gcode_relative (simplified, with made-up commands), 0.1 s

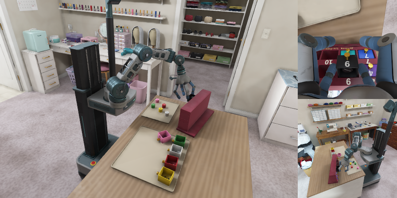R 542 208 124, 34 -8 -94, 81 54 25, 78, tips 0 -48 157, 48 0 157, 0 49 158, -49 0 157. Base. Camera 765 -961 744, -35 79 -50, 90 43 5

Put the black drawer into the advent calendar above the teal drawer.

G91 G1 X4.1 Y-0.8 Z1.7 A0.1 B0.9 C0.0 S63.4
M100 (middle) 0.0 -1.1 -0.1
